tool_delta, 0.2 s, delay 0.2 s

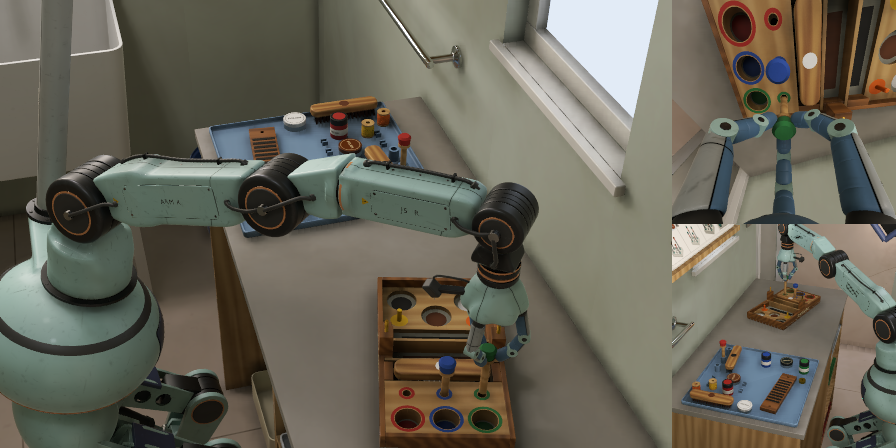R 226 1064 1060, 0 100 0, 62 0 78, 19, tips 0 -18 145, 15 9 145, -15 9 145. Base. Camera 1189, 0 61 79, 100 0 0

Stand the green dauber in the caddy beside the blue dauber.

R501500505499499500485t500506497i491495496m509495496 B500500500
